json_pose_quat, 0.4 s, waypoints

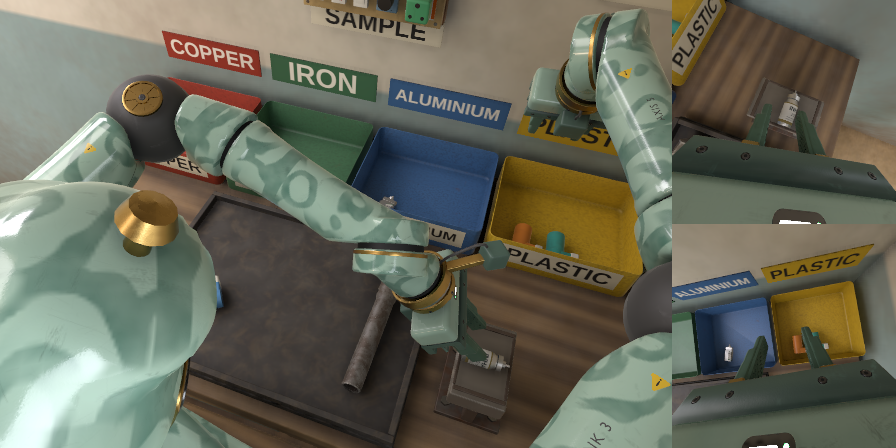R 736 -218 254, 50 7 -86, 16 -99 1, 48. L 438 -216 126, 19 -56 -80, -96 -29 -2, 34. Base. Camera 86 -189 711, 58 29 -76, 45 -89 0
{"right": {"position": [0.736, -0.218, 0.254], "rotation": [0.016, -0.961, -0.081, -0.264], "gripper": 0.048}, "left": {"position": [0.438, -0.216, 0.126], "rotation": [0.178, 0.759, -0.570, 0.258], "gripper": 0.034}, "base": [0.000, 0.000, 0.000]}

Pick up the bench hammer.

{"right": {"position": [0.736, -0.218, 0.253]}, "left": {"position": [0.449, -0.177, 0.121], "rotation": [0.148, 0.825, -0.453, 0.303], "gripper": 0.037}}
